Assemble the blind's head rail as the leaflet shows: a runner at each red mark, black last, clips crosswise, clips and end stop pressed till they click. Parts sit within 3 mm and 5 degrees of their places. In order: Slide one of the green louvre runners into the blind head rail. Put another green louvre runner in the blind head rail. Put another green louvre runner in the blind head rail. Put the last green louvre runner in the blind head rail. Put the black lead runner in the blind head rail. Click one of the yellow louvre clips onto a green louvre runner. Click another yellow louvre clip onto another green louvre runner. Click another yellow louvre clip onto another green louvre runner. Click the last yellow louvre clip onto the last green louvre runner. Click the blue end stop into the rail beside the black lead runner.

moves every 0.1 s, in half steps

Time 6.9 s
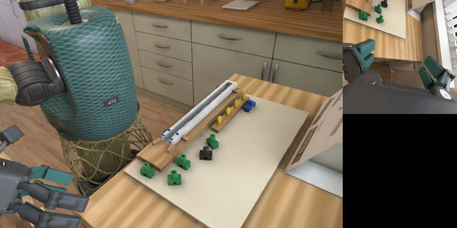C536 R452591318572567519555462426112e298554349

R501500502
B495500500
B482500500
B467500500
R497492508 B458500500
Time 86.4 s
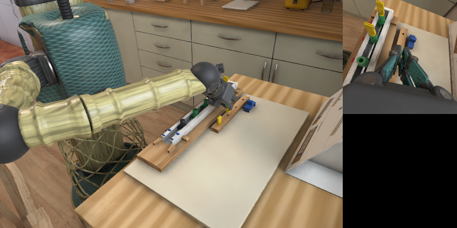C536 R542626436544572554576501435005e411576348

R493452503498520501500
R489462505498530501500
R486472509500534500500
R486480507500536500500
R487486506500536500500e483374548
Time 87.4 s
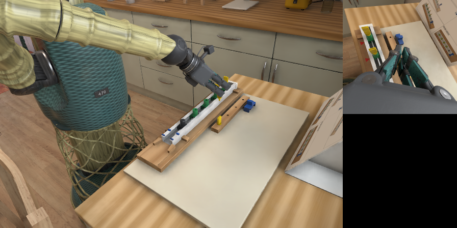C536 R535615439568572516522501402005e404521372

R486494507500538500500
R487494506500538500500
R487496506500536500500
R486496507500536500500
R484496508500536500500
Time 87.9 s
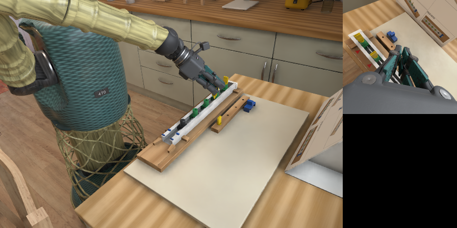C536 R531614440569572492487501401005e407514380

R486496507498538501500
R486498507499538503500
R486498507501536502500
R486498507500536500500
R486500507500536500500
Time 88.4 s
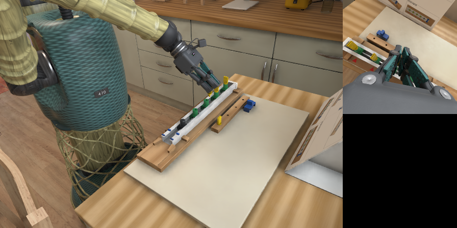C536 R527613442562572469454501411005e414508391

R486504507498534501500
R487508506498532501500
R491512504500522500500
R495516503501512502500
hold
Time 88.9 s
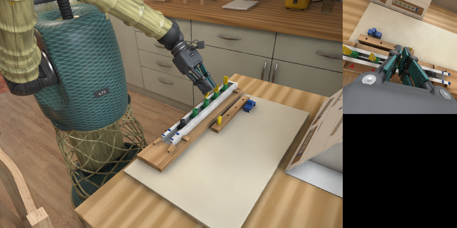C536 R524616443553573456436500423005e421506400

R500504500500502500500
hold
hold
hold
R500504500
R500508500
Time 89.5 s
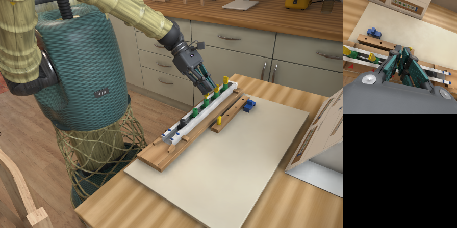C536 R524616443553572456436500423005e421506401

R500510500
R500510500
R500510500
R501510502
R501510502
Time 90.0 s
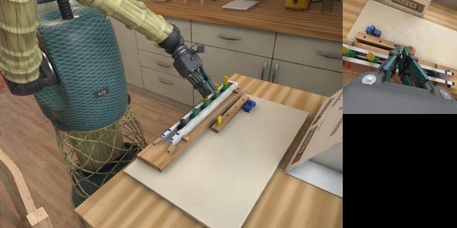C536 R524619443553572456436500423005e423507401

R500508500
R500510500
R500512500
R502516499
R501520497
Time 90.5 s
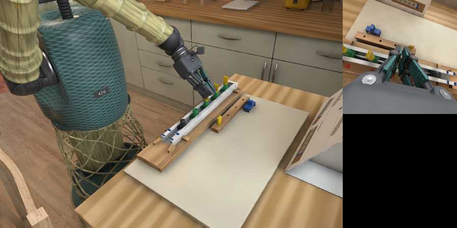C536 R524620443553572456436500423005e424508401

R502524499
R504528498
R502500499
hold
R500496500
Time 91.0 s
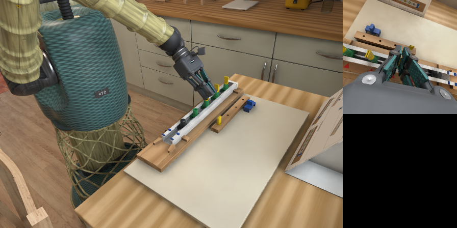C536 R524621443553572456436500423005e424508400

hold
hold
hold
R499492503
R499490503
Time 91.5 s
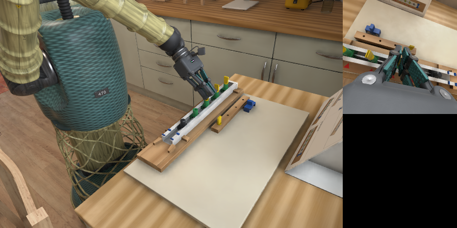C536 R524621443553572456436500423005e424508401

hold
hold
hold
R500500500
hold
hold
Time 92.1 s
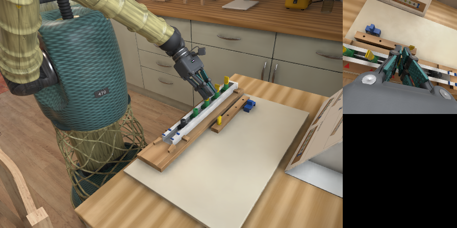C536 R525621443553572456436501423005e424508400

hold
R498496501500500500522
hold
hold
R498500501
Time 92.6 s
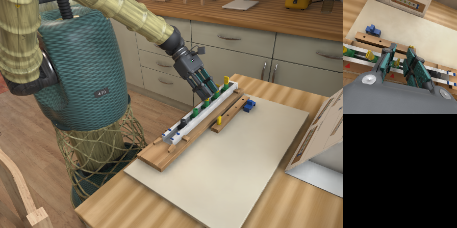C536 R525620443553572456436501423028e424508400

hold
R498490501
R500476500500496500500
R502466495500486500500
R504466489500476500500
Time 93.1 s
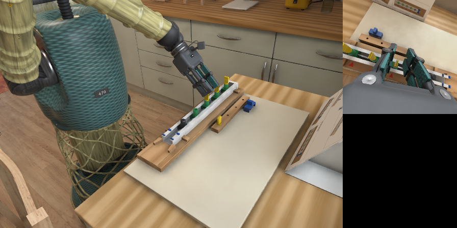C536 R525615442556572460442500419028e420506398

R505474487500470500500
R507484486501466502500
R508492485500462500500
R507496483500462500500
R507498483500462500500
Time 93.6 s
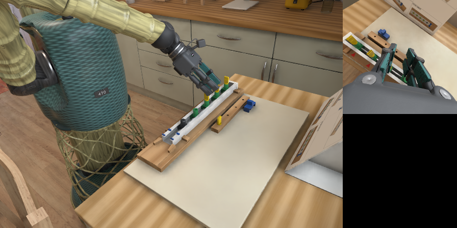C536 R527612438566573481472500404028e408510385

R508500485500462500500
R507502486500462500500
R506504484502464499500
R506506484502464499500
R507506486500462500500
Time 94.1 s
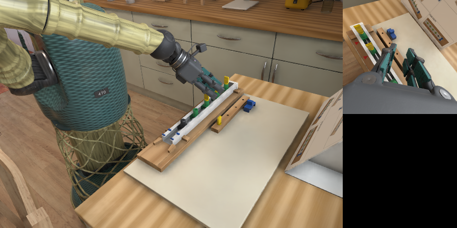C536 R529613434569572506508500400028e399517373

R507506486501462502500
R507506486501464502500
R506506484500464500500
R506506484500464500500
R506508484500464500500
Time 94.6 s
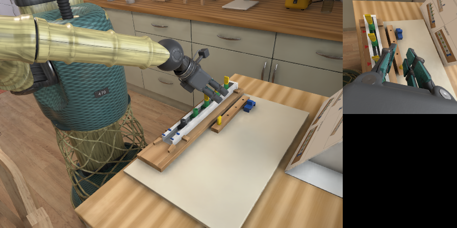C536 R530614430562573528541501409028e395530361

R507510486500462500500
R507512486500462500500
R506516484500462500500
R506520484500464500500
R507526486502466499500
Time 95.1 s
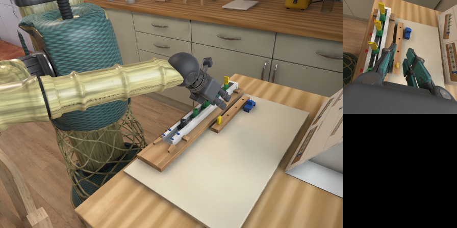C536 R532618425549573548570501428028e396562346

R506528490502474499500
R504530494500486500500
R500522500500494500500
hold
hold
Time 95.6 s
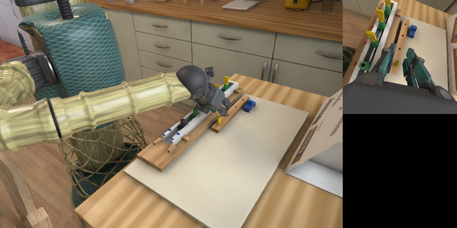C536 R532624424543572554577501436028e398573343

hold
R503508501498498501500
R504520500
R503526501
R501528502
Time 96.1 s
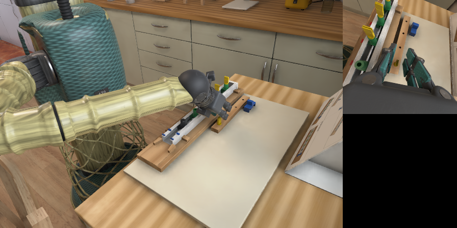C536 R533628424543573553577501437028e399575343

R501526502
R500522500
R500512500
hold
hold
R500500500499500498472
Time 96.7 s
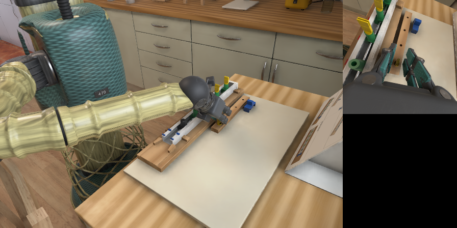C536 R533632424543573553577501436028e400577343

hold
hold
hold
hold
hold
R500492500
